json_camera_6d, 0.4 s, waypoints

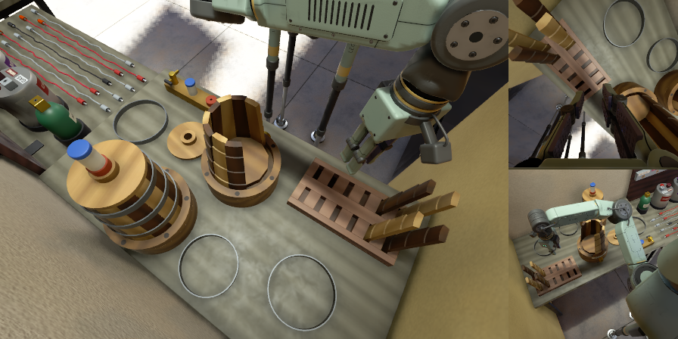R 192 -22 441, -7 47 88, -96 20 -18, 30. Base. Camera 652, -1 -45 -89
{"arm": {"position": [0.192, -0.022, 0.441], "rotation": [0.266, 0.860, -0.435, -0.962, 0.204, -0.184], "gripper": 0.030}, "base": [0.000, 0.000, 0.000]}

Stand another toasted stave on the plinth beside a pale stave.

{"arm": {"position": [0.304, 0.007, 0.453], "rotation": [-0.341, 0.838, -0.426, -0.938, -0.335, 0.093], "gripper": 0.030}, "base": [0.000, 0.000, 0.000]}
